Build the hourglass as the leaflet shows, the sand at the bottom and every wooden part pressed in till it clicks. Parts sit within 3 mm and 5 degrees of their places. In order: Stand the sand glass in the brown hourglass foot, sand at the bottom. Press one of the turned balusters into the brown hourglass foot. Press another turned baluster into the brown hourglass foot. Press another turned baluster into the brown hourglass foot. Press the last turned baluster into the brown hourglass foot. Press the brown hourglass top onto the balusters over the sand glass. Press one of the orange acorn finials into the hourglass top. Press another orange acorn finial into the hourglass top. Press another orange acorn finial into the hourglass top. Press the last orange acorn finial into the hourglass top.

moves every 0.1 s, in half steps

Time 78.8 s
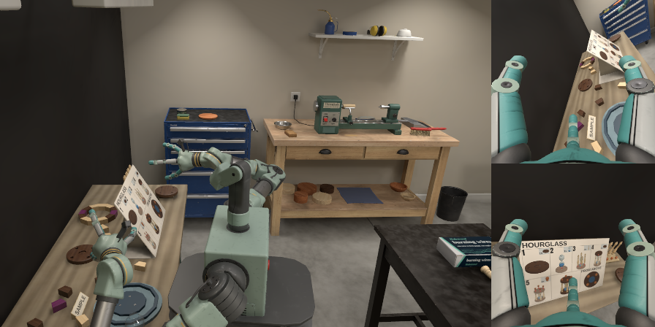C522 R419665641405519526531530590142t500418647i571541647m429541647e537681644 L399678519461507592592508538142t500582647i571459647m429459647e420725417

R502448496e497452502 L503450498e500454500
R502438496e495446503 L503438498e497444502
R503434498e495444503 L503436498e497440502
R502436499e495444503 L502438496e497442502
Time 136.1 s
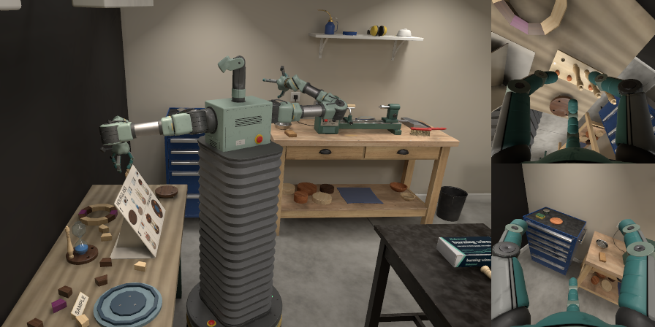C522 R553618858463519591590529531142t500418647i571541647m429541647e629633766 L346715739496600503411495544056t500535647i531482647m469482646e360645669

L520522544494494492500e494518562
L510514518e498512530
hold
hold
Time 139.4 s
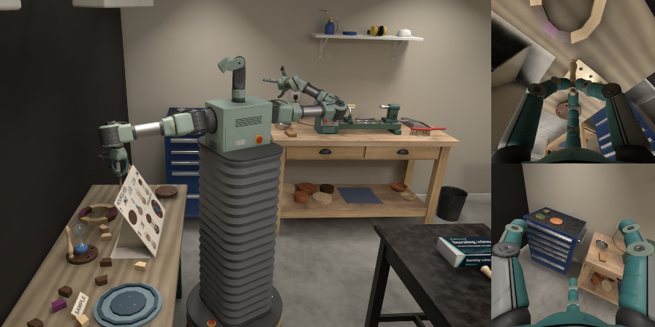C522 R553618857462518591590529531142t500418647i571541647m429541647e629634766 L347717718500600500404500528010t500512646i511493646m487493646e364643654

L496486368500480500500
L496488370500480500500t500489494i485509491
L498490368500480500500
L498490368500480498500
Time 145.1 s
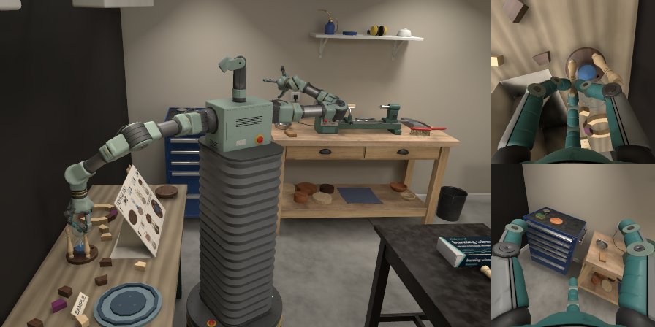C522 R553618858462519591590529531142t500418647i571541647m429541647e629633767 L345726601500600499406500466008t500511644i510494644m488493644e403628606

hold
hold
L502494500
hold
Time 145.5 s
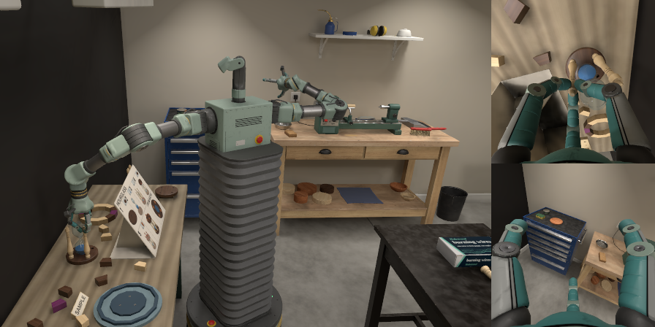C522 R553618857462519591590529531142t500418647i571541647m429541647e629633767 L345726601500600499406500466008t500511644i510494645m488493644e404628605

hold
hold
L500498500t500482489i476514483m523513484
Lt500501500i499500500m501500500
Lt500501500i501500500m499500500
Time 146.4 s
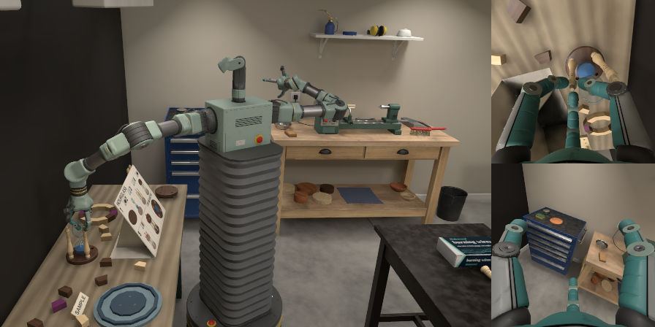C522 R553618857463519591590529531142t500418647i571541647m429541647e629633767 L345722602500600500406500466022t500519645i516491645m483491645e404627605

L496446558508506512500t500519502i518490501m485491502
L494452588510508520500i512493501
L490460608512510524500e532484486
L488466620514510526500m497498500e526494488
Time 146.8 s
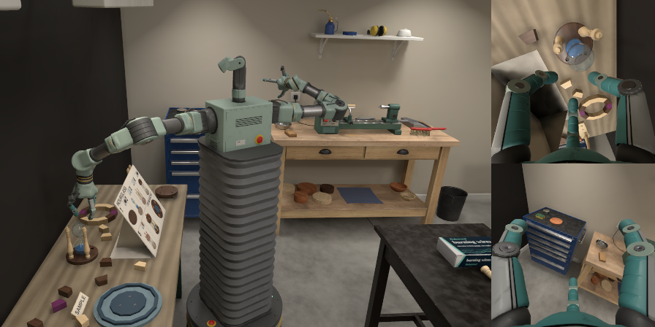C522 R553618857463519591590529531142t500418647i571541647m429541647e629633767 L343714618488599506405490471054t500535646i531482646m470483647e409621603

L486468624514510526500t500501500e520502490
L486472622514510524500
L486478624512512522500
L488484624512512518500
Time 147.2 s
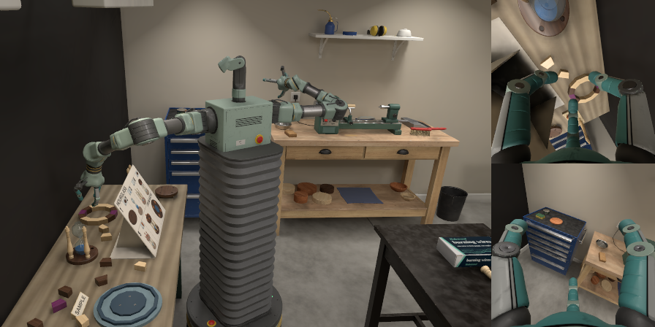C522 R553618857463519591590529531142t500418647i571541647m429541647e629633767 L340710640474595515405478476056t500536646i531482646m469482646e411621602

L488490626510514514500e464518516
L488496626510514510500e456524520
L486502626508514508500e444528528
L486510624508514504500
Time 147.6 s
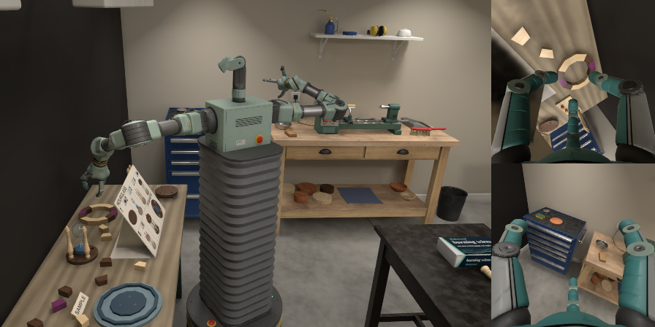C522 R553618858463519591590529531142t500418647i571541647m429541647e629633767 L337710663470593522405473483056t500536646i531482646m469482646e403625606

L488514624506514502500
L488516624506516498500
L490518624504516496500
L492518624502516496500
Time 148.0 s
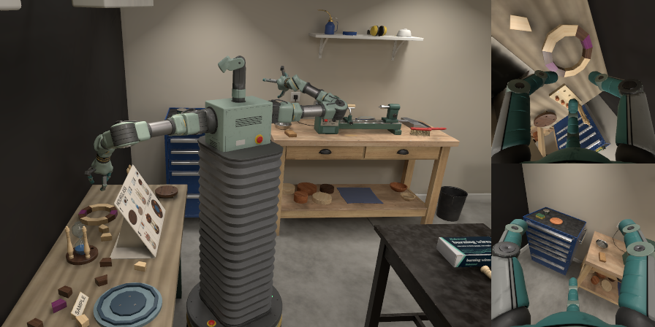C522 R553618858463519591590529531142t500418647i571541647m429541647e629633767 L335713686473592528404475491056t500536646i531482646m469482646e390629616

L498518626500514494500
L502514626498514494500
L506512626494514492500
L512508624490514492500
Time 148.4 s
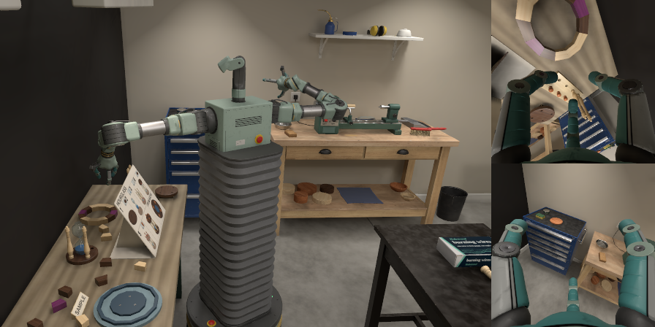C522 R553618858463519591590529531142t500418647i571541647m429541647e629633767 L335716709480594528402479500056t500536646i531482646m469482646e376634631

L518504624486512490500
L524500624484512490500
L528498626480512488500e442518636
L532496624476510488500e450512648
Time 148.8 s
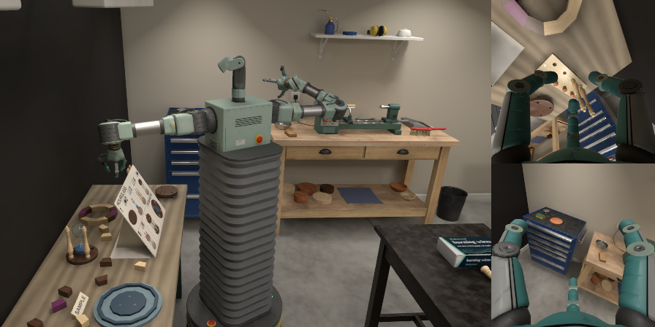C522 R553618858463519591590529531142t500418647i571541647m429541647e629633767 L340717732489598518401487510056t500536646i531482646m469482646e364639652

L534492624474510486500
L536492618474510486500
L534494610478510486500
L528502582484508490500
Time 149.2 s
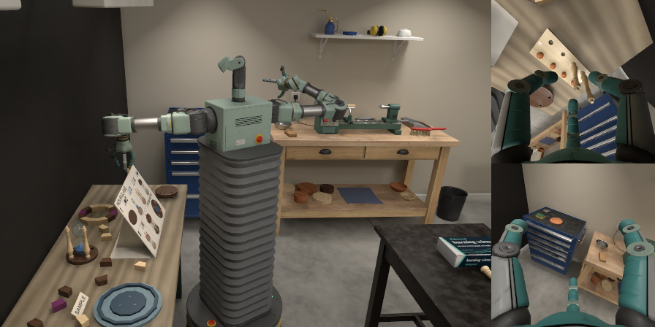C522 R553618858463519591590529531142t500418647i571541647m429541647e629633766 L346716753498600504401498517056t500536646i531482646m469482646e359640680

L518510552490504494500
L510510524494502498500
hold
hold
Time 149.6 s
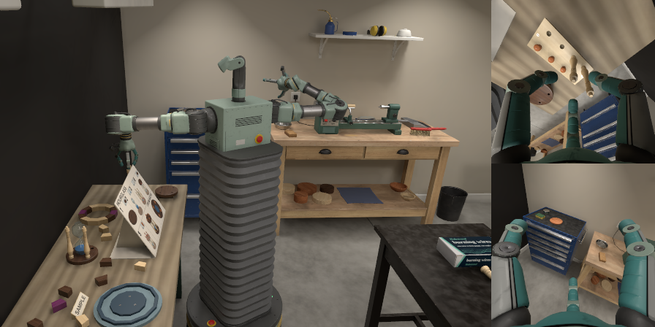C522 R553618858462519591590529531142t500418647i571541647m429541647e629633766 L348718758500600499402500519056t500536646i531482646m469482646e359641690

hold
hold
hold
hold
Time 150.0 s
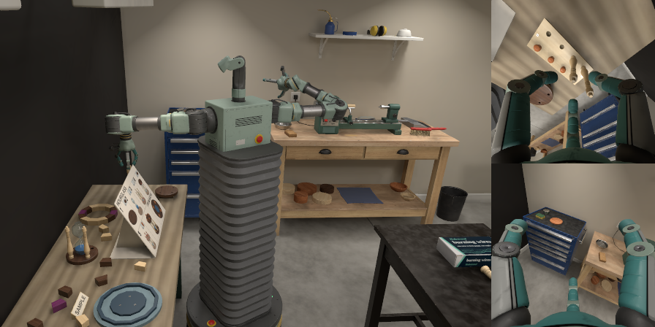C522 R553618858462519591590529531142t500418647i571541647m429541647e629633766 L348718758500600500402500518056t500536646i531482646m469482646e359641690

L498512498t500492500i493504500m507504500
L498528498t500488500i490506500m510506500
L498540498t500488500i490506500m510506500
L500538498t500488500i490506500m510506500
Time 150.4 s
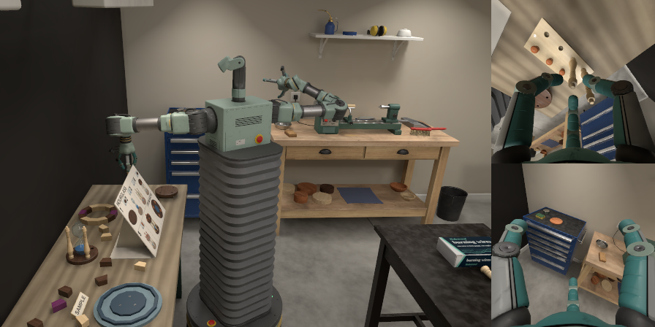C522 R553618858462519591590529531142t500418647i571541647m429541647e629633766 L347723758500600500402500518034t500524647i522487647m478487647e359643691

L500524498t500488500i490506500m510506500
Lt500495500i493504500
Lt500490495i486508493m513508493
L502498498t500497500i497502500m503501500
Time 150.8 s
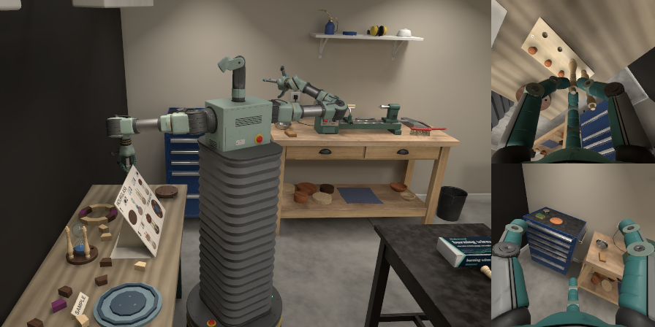C522 R553618858462519591590529531142t500418647i571541647m429541647e629633766 L347726758500600500402500518012t500514645i512493645m488493645e359645691

Lt500491496i489506494m511506494
Lt500480489i476514483m524513483
Lt500470479i465521466m535521467
Lt500474483i468518472m531518473
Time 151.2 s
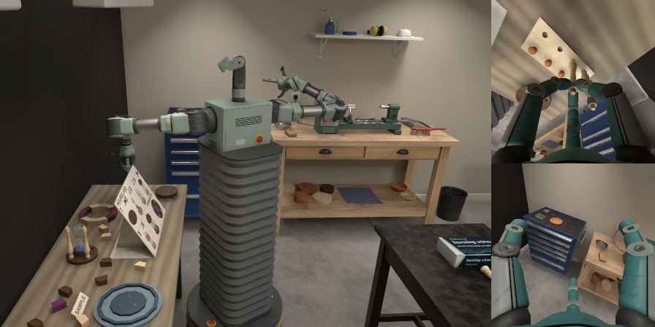C522 R553618858463519591590529531142t500418647i571541647m429541647e629633766 L347726758500600500402500518009t500512645i511494645m489494645e359645691

Lt500477485i471517475m529517476
Li472516477m528516478
Lt500478486i472516478
Li473516478
Lt500479487m527516479
Li473515479
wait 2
L500480494
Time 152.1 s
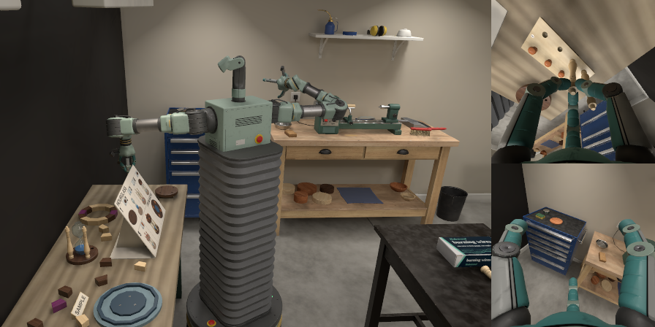C522 R553618858462519591590529531142t500418647i571541647m429541647e629633766 L347726758500600500402500518009t500512645i511494645m489494645e359645691

L500464484500502500500
L498458452500506500500
L496466414500508500500m526515480
L494476384500510500500
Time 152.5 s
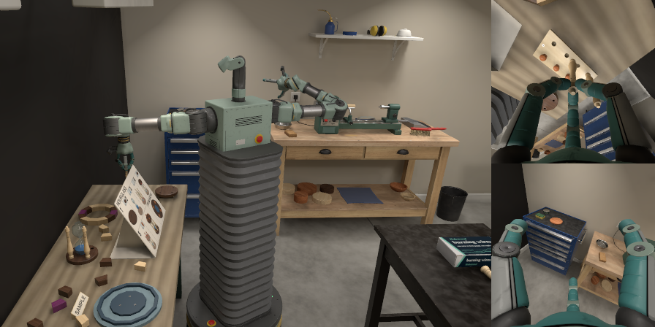C522 R553618858462519591590530531142t500418647i571541647m429541647e629633766 L347720748500600500402500522009t500512645i511494645m489494645e359642684

L492480372500512498500
L490482370500514498500
L488484370500514498500
L486484372500514500500
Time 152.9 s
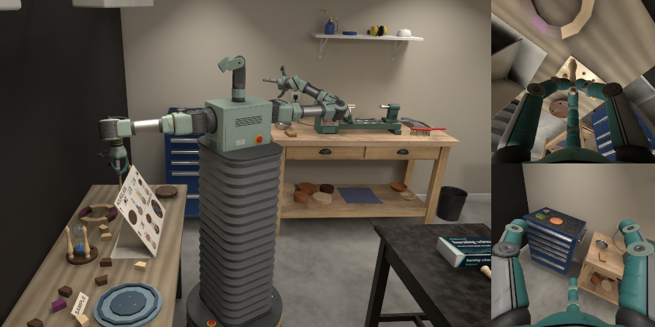C522 R553618857462519591590529531142t500418647i571541647m429541647e629633766 L345717725500600500405500530009t500512645i511494645m489494645e361639662

L486484372500514500500
L484484372500514500500
L482486372500514500500
L480486370500514500500
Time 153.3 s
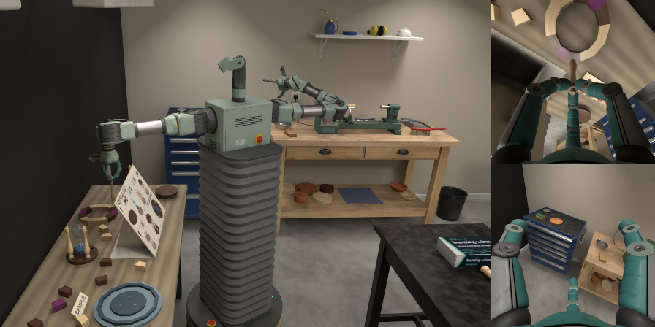C522 R553618858462519591590529531142t500418647i571541647m429541647e629633766 L341715702500600501408500538009t500512645i511494645m489494645e368636642

L480488372498514500500
L480488372498514500500e554492424
L480488372498514500500e552496428
L480490372500514500500e552496434
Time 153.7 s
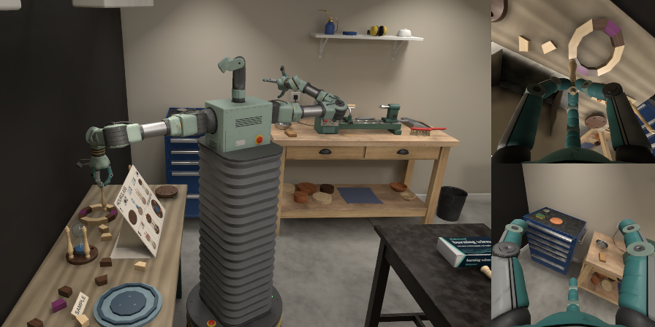C522 R553618858462519591590529531142t500418647i571541647m429541647e629634767 L337713679500600500411500546009t500512645i511494645m489494645e378635627

L480492372500514500500e550494442
L478496372500514500500e548492448
L480500372500514500500e544496456
L480504372500516502500
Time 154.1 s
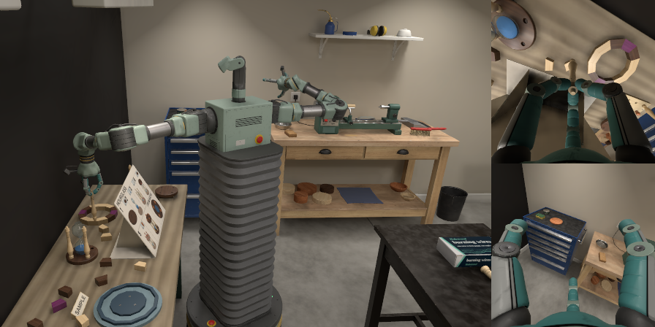C522 R553618858462519591590529531142t500418647i571541647m429541647e629633767 L333713656500600500416500554009t500512645i511494645m489494645e387634618

L482508372498516502500
L482512372498514500500
L482518374498514500500
L482520378500514500500
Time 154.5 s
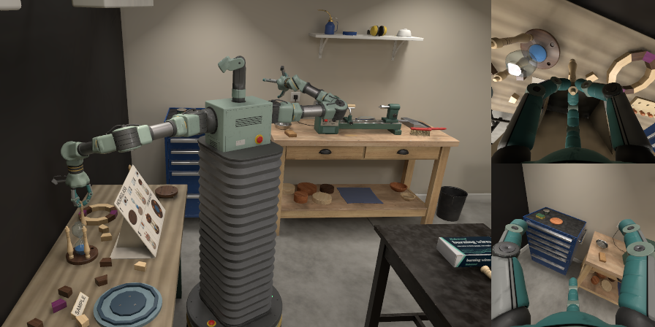C522 R553618858462519591590529531142t500418647i571541647m429541647e629633767 L329716633500600500421500561009t500512645i511494645m489494645e392633613

L484522388500514502500e506512492
L490518410e502514496
L498516438e504516498
L500508466498502500500
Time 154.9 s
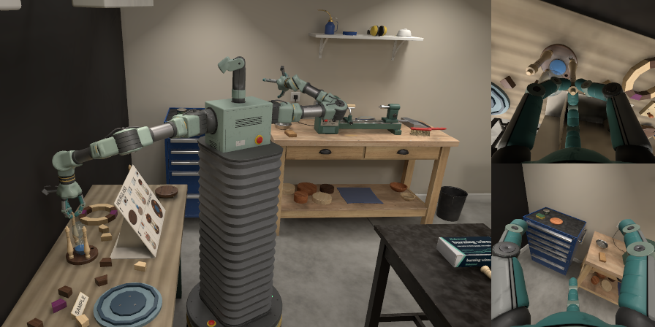C522 R553618857463519591590529531142t500418647i571541647m429541647e629634767 L328720618500600500424500565009t500512645i511494645m489494645e393635613

hold
Li473514480
hold
hold
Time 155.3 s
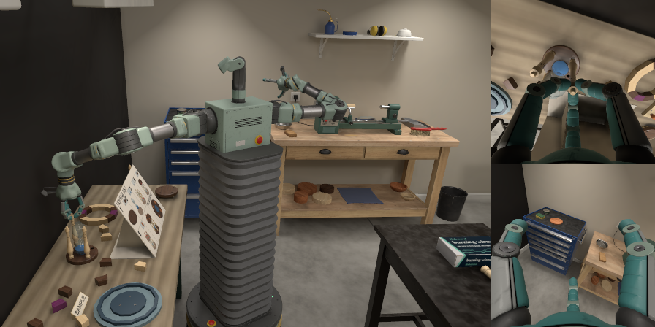C522 R553618858463519591590529531142t500418647i571541647m429541647e629634767 L328720617500600499424501565009t500512645i511493645m489494645e393635613

hold
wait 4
L500506500
L498514500
L496518500
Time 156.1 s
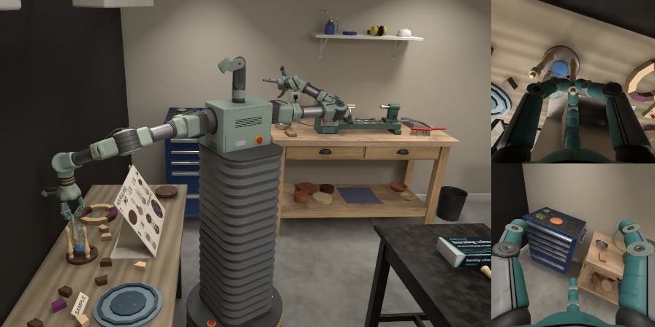C522 R553618858462519591590529531142t500418647i571541647m429541647e629634767 L327721617500600499424501566009t500512645i511493645m489494645e392636613

L498516500
L502514500
L502512500
hold
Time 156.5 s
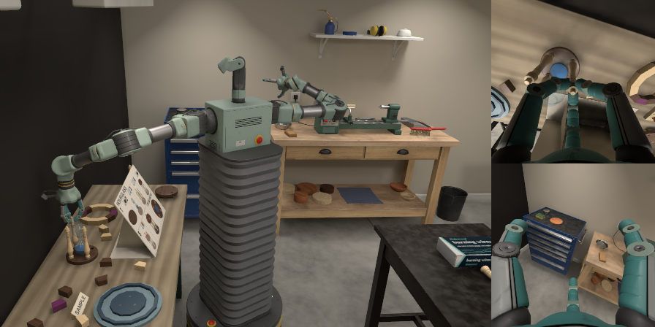C522 R553618858462519591590529531142t500418647i571541647m429541647e629634767 L327724617500600499424501566009t500512645i511493645m489494645e391637614

hold
hold
L504504500t500476484i469517474m531517475
L504512498t500469476i463521462m537521463
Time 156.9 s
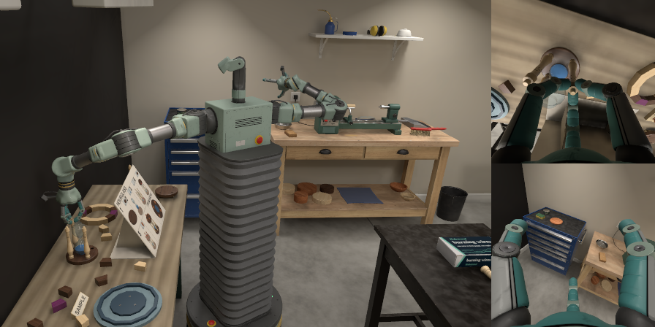C522 R553618858462519591590529531142t500418647i571541647m429541647e629634767 L327725617500600499424501565009t500512645i510494645m489493645e391637614

L504518498t500468475i462521460m538521461
L506522496i461521460m539522460
L506528496t500468475i461522459
L504532496i461523459m539523459
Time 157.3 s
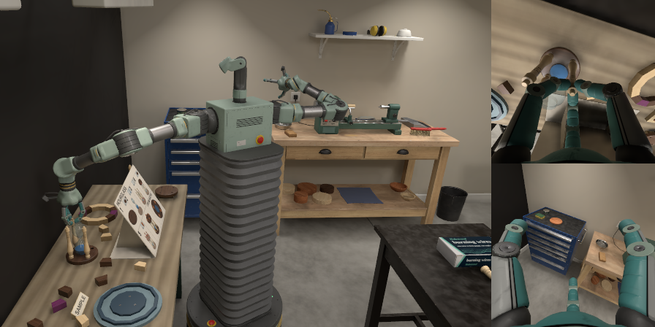C522 R554618858462519591590530531142t500418647i571541647m429541647e629634767 L327726617499600499424500565008t500511644i510493644m489493644e390638615

hold
L502532496502500498500
hold
hold
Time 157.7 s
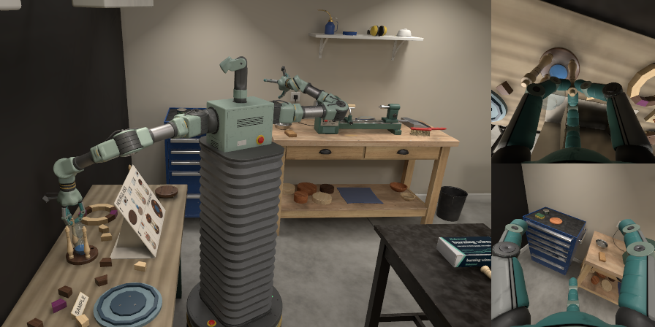C522 R555619858462519591590530531142t500418647i571541647m429541647e628634767 L327726617499600500424499565008t500511643i510493644m489494643e390638615

hold
L502518496
L502506496
L502500498
L502494498
